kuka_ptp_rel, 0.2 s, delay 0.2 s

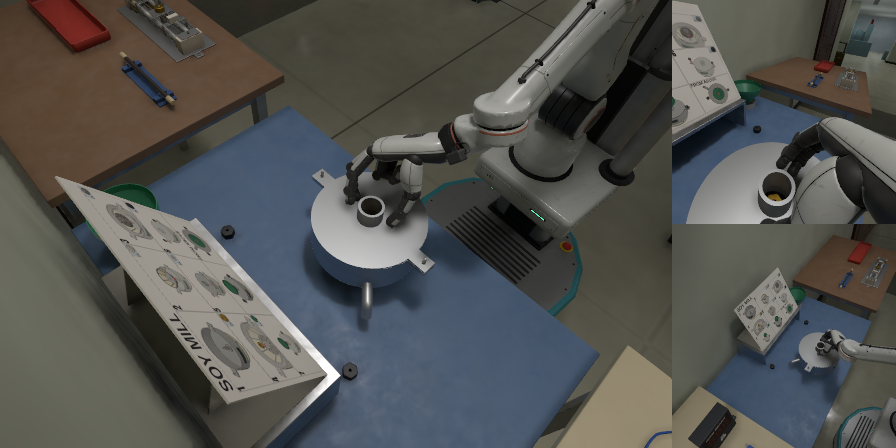R joints -4 -4 122 -66 49 110, 619 -73 166, 44 10 -89, 25 -97 1, 72, tips 22 20 177, 34 113 178, 9 113 178, -14 58 86, -31 57 78. Torso joints 344. Base. Camera 1032 284 888, -37 -42 -83, -78 62 4

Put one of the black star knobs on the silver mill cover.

PTP_REL {A1 -0.07, A2 -1.20, A3 -1.94, A4 1.78, A5 2.44, A6 -4.12}
GRIP(73.8)
SET_thumb({thumb_x -1.0, thumb_y 0.4, thumb_z 0.0})
SET_little({little_x 0.4, little_y -0.2, little_z 1.7})
